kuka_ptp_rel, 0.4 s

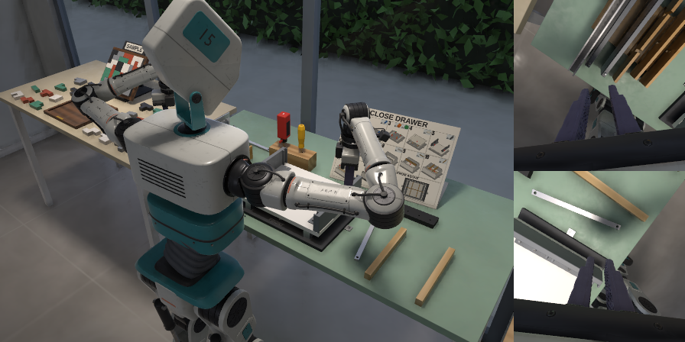R joints 107 82 -85 123 -75 107 113, 329 -362 214, -1 0 -100, -94 -35 0, 18. L joints 106 81 -84 123 104 -107 -95, 330 359 214, 0 0 -100, 65 -76 0, 32. Torso joints 401. Base. Camera -700 -794 1027, 66 50 -56, 58 -81 -4

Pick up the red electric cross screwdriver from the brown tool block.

R: PTP_REL {A1 -0.07, A2 -0.19, A3 -0.05, A4 -0.14, A5 -0.03, A6 -0.04, A7 0.04}
L: PTP_REL {A1 -0.09, A2 -0.15, A3 -0.08, A4 -0.22, A5 -0.09, A6 0.05, A7 -0.09}
SET_base({forward -22.5, left 0.8, turn_left -5.60})
